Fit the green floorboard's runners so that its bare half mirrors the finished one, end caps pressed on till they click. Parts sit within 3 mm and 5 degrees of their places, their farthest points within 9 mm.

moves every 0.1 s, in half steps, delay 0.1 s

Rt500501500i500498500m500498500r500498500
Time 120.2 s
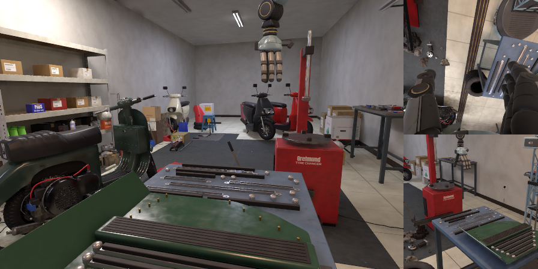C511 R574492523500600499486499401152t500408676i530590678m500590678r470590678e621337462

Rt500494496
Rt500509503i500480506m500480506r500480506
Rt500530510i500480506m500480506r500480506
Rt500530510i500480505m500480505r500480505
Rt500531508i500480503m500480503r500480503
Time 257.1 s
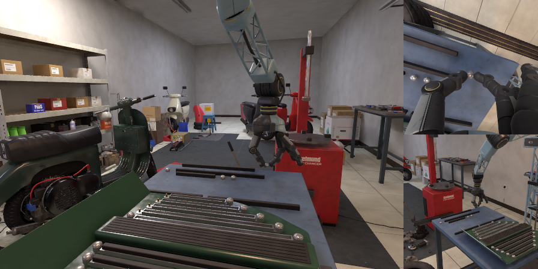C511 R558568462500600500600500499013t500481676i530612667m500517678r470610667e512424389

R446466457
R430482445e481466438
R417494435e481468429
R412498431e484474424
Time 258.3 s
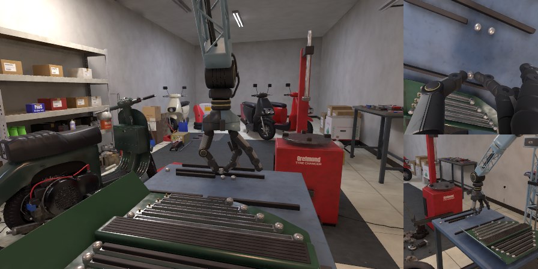C511 R511562426500600500600500499013t500481676i530610668m500517678r470610667e505406352

R410500430e503488447
R410498430e505492444
R412500431e507496445
R410498432e508502447
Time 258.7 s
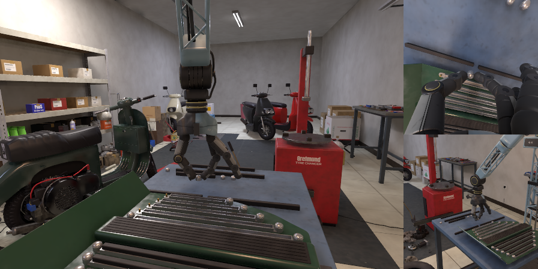C511 R493562412501600500600499499013t500481676i530610668m500517678r470610667e505404340

R410500432501500503500e508506450
R411502432e508512455
R413500433e509514457
R417500435e509520462
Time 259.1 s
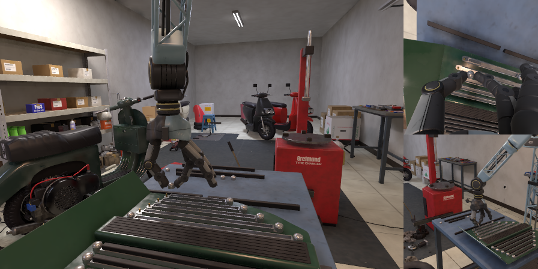C511 R475562398500600500600500498013t500481676i530610668m500517678r470610667e507405330

R429500442
R441500453
R460500469
R474500481
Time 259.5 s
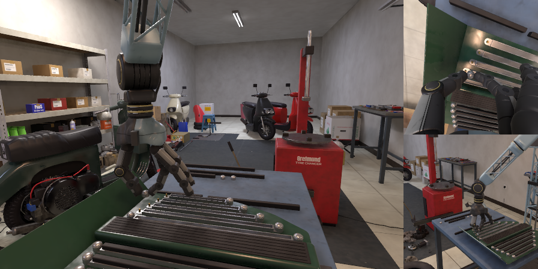C511 R461562387500600500600500498013t500481676i530610668m500517678r470610667e509409323

R487500491
hold
hold
hold
R500512500
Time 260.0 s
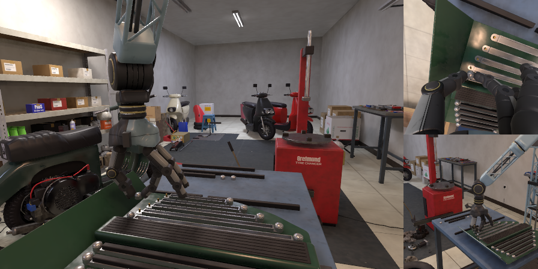C511 R459562385500600500600500498013t500481676i530610668m500517678r470610667e509409322

R500526500
R502534501
R499530502e502528505
R500522500e501526503
